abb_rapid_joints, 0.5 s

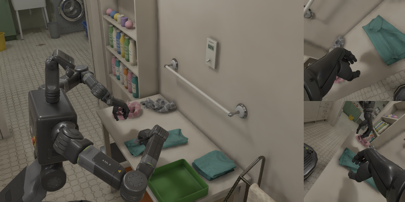R joints 67 56 -60 110 110 -61 -49, 430 -130 824, 0 23 -97, 0 97 23, 35, tips 15 22 124, 21 72 125, 4 72 125, -13 73 122, -28 75 109. L joints 92 48 -83 139 50 -94 87, 413 138 850, 0 0 -100, -100 0 0, 32, tips 15 -24 124, 21 -70 126, 4 -70 125, -12 -71 122, -28 -73 109. Torso joints 183. Base. Camera -72 -1310 1841, 37 78 -50, 90 -44 -2
T_ROB_R: MoveAbsJ [66.8,56.3,-60.1,109.9,110.1,-61.2,-49.3], vmax, fine, tool0;
T_ROB_R: g_MoveTo 35.3;
T_ROB_R: Set_thumb [15.3,22.0,124.5];
T_ROB_R: Set_index [21.1,72.1,125.1];
T_ROB_R: Set_middle [4.0,72.4,125.4];
T_ROB_R: Set_ring [-12.5,72.9,121.8];
T_ROB_R: Set_little [-27.8,75.2,109.1];
T_ROB_L: MoveAbsJ [91.6,48.2,-83.5,138.5,50.2,-93.5,87.1], vmax, fine, tool0;
T_ROB_L: g_MoveTo 31.8;
T_ROB_L: Set_thumb [15.2,-23.6,124.2];
T_ROB_L: Set_index [20.8,-70.4,125.5];
T_ROB_L: Set_middle [4.2,-70.3,125.4];
T_ROB_L: Set_ring [-12.3,-70.8,121.8];
T_ROB_L: Set_little [-28.0,-72.5,109.4];
Set_torso [182.5];
Set_base [0.0,0.0,0.0];

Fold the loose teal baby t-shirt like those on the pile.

T_ROB_R: MoveAbsJ [57.8,53.4,-60.6,109.3,109.5,-52.4,-55.3], vmax, fine, tool0;
T_ROB_R: Set_thumb [15.3,21.7,124.4];
T_ROB_R: Set_index [21.0,72.6,125.2];
T_ROB_R: Set_middle [3.9,72.8,125.4];
T_ROB_R: Set_ring [-12.6,73.7,121.8];
T_ROB_R: Set_little [-27.0,75.4,109.1];
T_ROB_L: MoveAbsJ [91.7,51.1,-82.7,139.0,51.0,-92.1,85.1], vmax, fine, tool0;
T_ROB_L: g_MoveTo 31.9;
T_ROB_L: Set_thumb [15.4,-24.1,124.3];
T_ROB_L: Set_index [20.7,-70.1,125.5];
T_ROB_L: Set_middle [4.2,-69.9,125.4];
T_ROB_L: Set_ring [-12.3,-70.4,121.7];
T_ROB_L: Set_little [-28.0,-72.3,109.4];
Set_base [0.1,0.2,0.0];
